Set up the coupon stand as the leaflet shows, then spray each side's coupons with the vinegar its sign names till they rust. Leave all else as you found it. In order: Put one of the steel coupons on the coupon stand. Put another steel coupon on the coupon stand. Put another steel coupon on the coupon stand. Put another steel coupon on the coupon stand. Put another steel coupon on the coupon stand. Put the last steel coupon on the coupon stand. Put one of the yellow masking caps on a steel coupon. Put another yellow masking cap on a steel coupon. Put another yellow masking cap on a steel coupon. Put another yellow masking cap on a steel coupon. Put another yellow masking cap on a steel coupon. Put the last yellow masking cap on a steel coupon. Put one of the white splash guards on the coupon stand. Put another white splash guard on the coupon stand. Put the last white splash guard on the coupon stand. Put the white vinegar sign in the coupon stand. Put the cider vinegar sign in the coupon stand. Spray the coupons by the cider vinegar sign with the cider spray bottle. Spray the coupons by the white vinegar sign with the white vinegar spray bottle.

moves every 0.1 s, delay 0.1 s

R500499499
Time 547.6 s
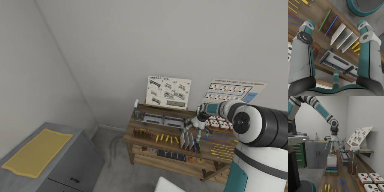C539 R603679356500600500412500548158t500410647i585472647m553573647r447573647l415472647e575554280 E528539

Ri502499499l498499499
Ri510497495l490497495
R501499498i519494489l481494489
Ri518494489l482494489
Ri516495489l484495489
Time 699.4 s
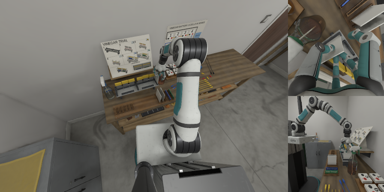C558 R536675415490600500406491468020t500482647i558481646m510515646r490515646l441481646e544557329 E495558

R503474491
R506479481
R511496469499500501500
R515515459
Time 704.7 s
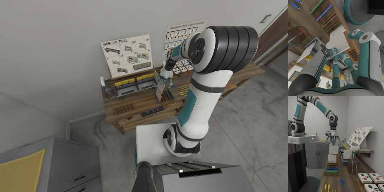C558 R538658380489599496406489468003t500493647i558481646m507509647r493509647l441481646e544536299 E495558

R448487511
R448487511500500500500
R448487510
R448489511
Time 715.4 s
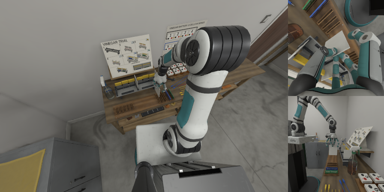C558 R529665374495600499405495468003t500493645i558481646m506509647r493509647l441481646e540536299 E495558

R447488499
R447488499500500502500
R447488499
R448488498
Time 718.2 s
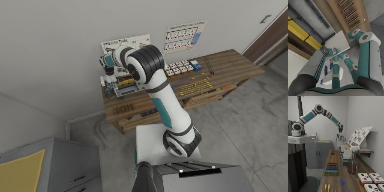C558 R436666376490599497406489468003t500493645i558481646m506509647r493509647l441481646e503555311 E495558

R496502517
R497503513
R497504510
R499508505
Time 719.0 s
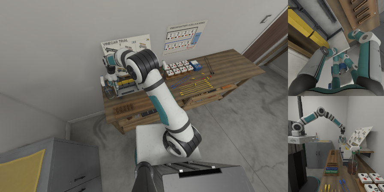C558 R433672384486599496406485468003t500493645i558481646m506509647r493509647l441481646e500562317 E495558

R501503499
hold
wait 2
Rt500494500m502503500r498503500
hold
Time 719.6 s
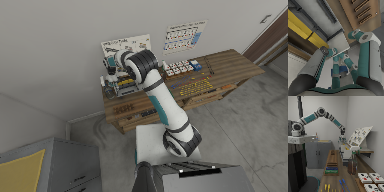C558 R433675384486599497406485468003t500493645i558481646m506509647r493509647l441481646e500563318 E495558

Rm502503500r498503500
Rt500494499m502503500r498503500
Rt500494501m502503500r498504500
Rm502503500r498503500
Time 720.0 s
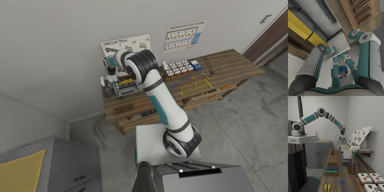C558 R433675384486599497406485468012t500487645i558481646m509512646r491512646l441481646e500563317 E495558

hold
hold
hold
R502489499
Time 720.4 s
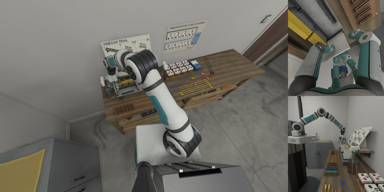C558 R433675384486599497406485468019t500482646i558481646m510514646r489515646l441481646e500563317 E495558

R502477499
R501463499
R503455499
R512455499
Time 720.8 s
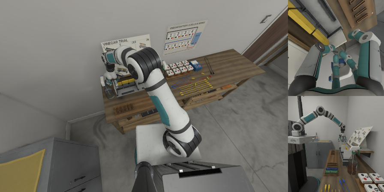C558 R433664384485599497406485468020t500482646i558481646m511514646r489515646l441481646e502560315 E495558

R524462500500500499500
R538483500501500498500
R548504499501500498500
R553515499500500498500
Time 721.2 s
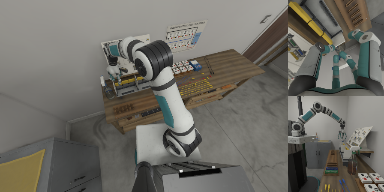C558 R445653384487599498406487468020t500482646i558481646m510514646r489515646l441481646e509551311 E495558

R553517500500500497500
R552517500501500497500
R552517499501500498500
R553517499501500498500
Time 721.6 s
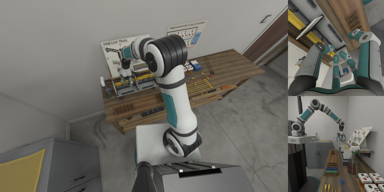C558 R467660384490600498406490468020t500482646i558481646m510514646r489515646l441481646e517547309 E495558

R553517500501500497500
R552517500501500497500
R552516499500500497500
R552516499500500497500
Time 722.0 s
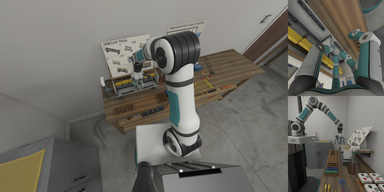C558 R489668385493600499405493468020t500482646i558481646m510514646r489515646l441481646e524544310 E495558

R552517499501500497500
R552517500501500497500
R552517500
R552517500501500498500
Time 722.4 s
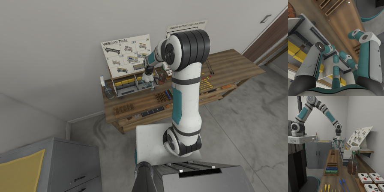C558 R512676385497600500405497468020t500482646i558481646m510514646r489515646l441481646e531544311 E495558

R552517499501500497500
R552517499501500497500
R552517499501500497500
R553517500501500497500
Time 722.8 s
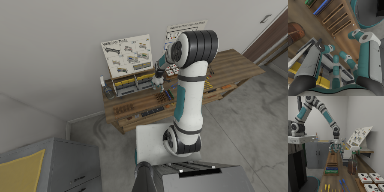C558 R534684385500600501405500468020t500482646i558481646m510514646r489515646l441481646e539545315 E495558

R552517500501500497500
R551519500501500497500
R548521499
R538525499501500498500
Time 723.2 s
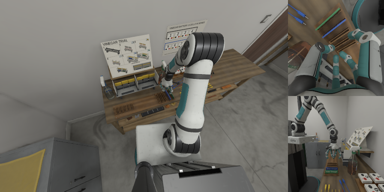C558 R555692385503600502405504468020t500482646i558481646m510514646r489515646l441481646e547549320 E495558

R525528499
R512526499
R505520500500500499500
R501512499
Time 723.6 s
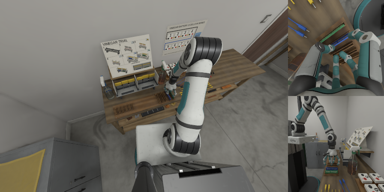C558 R565703385505600502405505468020t500482646i558481646m510514646r489515646l441481646e553555326 E495558

R500505499
hold
hold
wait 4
R500500499
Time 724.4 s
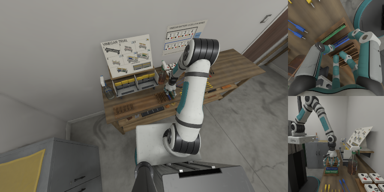C558 R565706385505600502405506468020t500482646i558481646m510514646r489515646l441481646e554558328 E495558

hold
hold
hold
R500505500
R500512500500501499500
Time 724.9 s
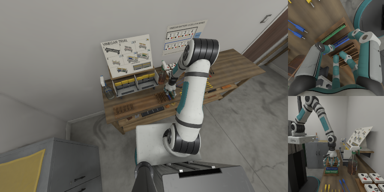C558 R565706385505600502405506468020t500482646i558481646m510514646r489515646l441481646e554558328 E495558

R500516499
R500517498
R500515498
R501512499
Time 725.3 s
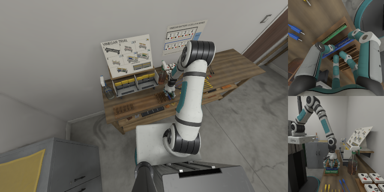C558 R565712385506600502405506469020t500482646i558481646m510514646r489515646l441481646e554562332 E495558

R501507499
hold
hold
hold
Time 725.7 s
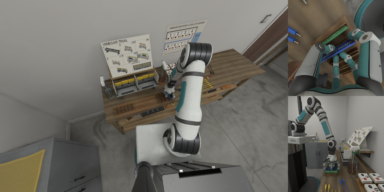C558 R565716385506600502405506469020t500482646i558481646m510514646r489515646l441481646e554564334 E495558

Rt500504500i507498500m498498500r502498500l493497500
hold
Rt500504500i507498500m498498500r502498500l493498500
Rt500504500i505498500m498497500r502497500l495498500
Rt500504500i504498500l496499500
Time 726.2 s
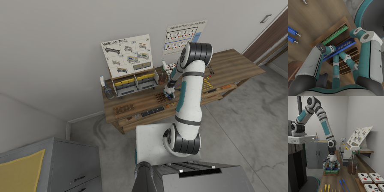C558 R565716385506600502405506469015t500485646i564480647m509513647r491513647l436479647e554564334 E495558

Rt500504500i504498500m498497500r502497500l496499500
Rt500504500i504499500l496499500
Rt500503500i503499500m498497500r502498500
Ri503499500m498497499r502497499
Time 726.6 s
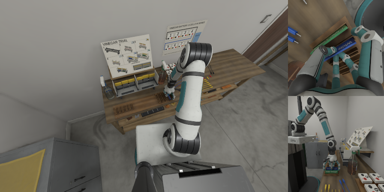C558 R565716385506600502405506469007t500490646i569477647m507510647r492510647l431478647e554564334 E495558

Rt500503500m497496498
Rt500504499m496495497r503496498
Rt500505499
Rt500505498
Rt500505497
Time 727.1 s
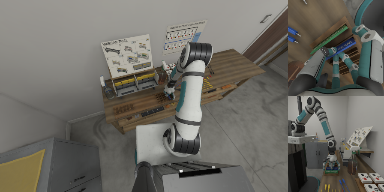C558 R565716385506600502405506469004t500491648i572477647m507509647r493509647l429477647e554564334 E495558

R500498499t500503498
R500491499t500500499
R500481500
R500468499500502500500
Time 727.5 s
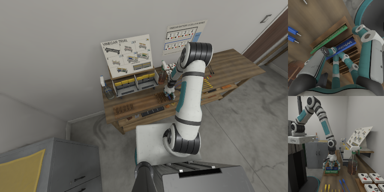C558 R565714385506600502405506469005t500491648i572477647m507509647r493509647l429477647e554563333 E495558

R499458498500505501500t500503497
R493453499501509501500t500506496
R485453499501512501500t500507496
R470462499500514501500t500508496
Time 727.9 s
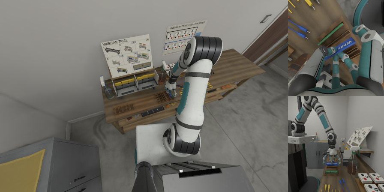C558 R563698385506600503403506476004t500490647i572477647m506508647r493508647l429477647e552553324 E495558

R458473499500517502500t500506498
R451480498500518502500
R450482498500518502500
R450483498501518502500t500505498
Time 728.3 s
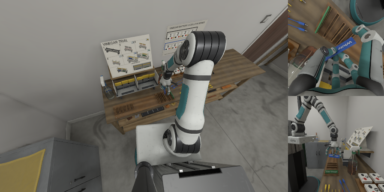C558 R547685385504600502400504500004t500491647i572477647m506508647r493509647l429477647e544546316 E495558

R450484498501519502500
R450483498501519502500
R451483499500518502500
R451483499500518502500
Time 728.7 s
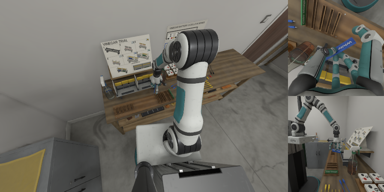C558 R525678384503600503404502527004t500491648i572477647m506509647r493509647l429477647e536543312 E495558

R450483498501518502500
R450483498501518502500
R451483498501519502500
R451483498501519502500
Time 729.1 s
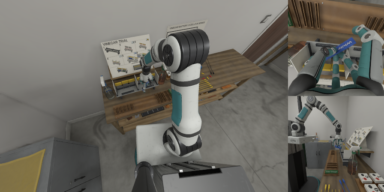C558 R503671384502600503414500552004t500491648i572477647m506509647r493509647l429477647e528543309 E495558

R451483498501518502500
R451483498500518503500
R451485498500519503500
R453494498501519502500
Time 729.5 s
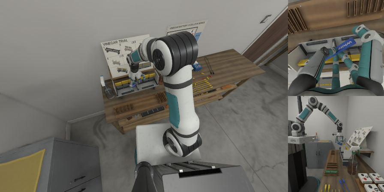C558 R482664384501600504432498573004t500491648i572477647m506509647r493509647l429477647e521544307 E495558

R457504499501518502500
R469516499500515502500
R481525499500512502500
R492531499501509501500
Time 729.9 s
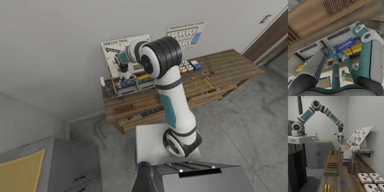C558 R464666384500600504453496588004t500491648i572477647m506509647r493509647l429477647e513549310 E495558

R498533499501506501500
R501534498500505501500
R501532499500505501500
R501527499501504501500
